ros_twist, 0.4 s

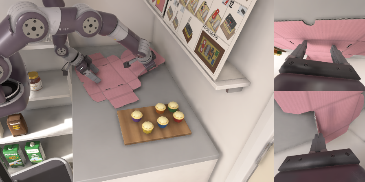R 689 -72 83, 51 39 -77, -8 91 41, 2. L 460 62 22, 62 -18 -76, 29 96 1, 80. Base. Camera 136 -839 683, 42 66 -63, 86 -51 4

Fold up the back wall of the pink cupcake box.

right_twist: {linear: {x: -0.069, y: 0.003, z: 0.076}, angular: {x: -0.04, y: -0.65, z: 0.00}}
right_gripper: {position: 0.000}
left_twist: {linear: {x: 0.000, y: 0.000, z: 0.000}, angular: {x: 0.00, y: 0.00, z: 0.00}}
left_gripper: {position: 0.080}
cmd_vel: {linear: {x: 0.000, y: 0.000}, angular: {z: 0.000}}
